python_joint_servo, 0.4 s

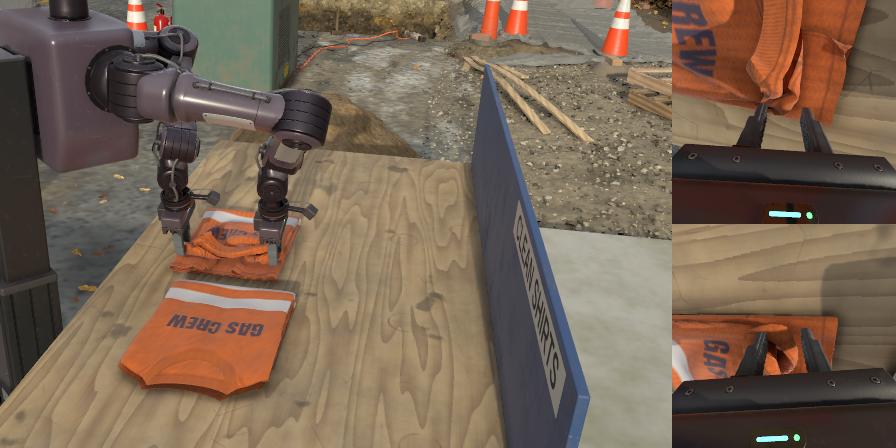R joints 86 53 -123 112 -43 -18 9, 420 -191 46, 18 16 -97, -72 -65 -24, 38. L joints 87 -15 -124 105 -72 -17 163, 271 -22 46, 19 16 -97, -73 -64 -25, 38. Torso joints 820. Base. Camera -533 -1421 867, 62 66 -43, 75 -66 5
right.servo_j([1.500, 0.932, -2.139, 1.952, -0.742, -0.310, 0.154])
right.gripper.move(0.038)
left.servo_j([1.511, -0.256, -2.170, 1.837, -1.259, -0.291, 2.838])
left.gripper.move(0.038)
torso.move(0.820)
base.move(0.000, 0.000, 0.000)

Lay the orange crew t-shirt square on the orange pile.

right.servo_j([1.545, 0.866, -2.102, 1.936, -0.883, -0.255, 0.250])
right.gripper.move(0.035)
left.servo_j([1.552, -0.152, -2.117, 1.897, -1.218, -0.248, 2.768])
left.gripper.move(0.035)
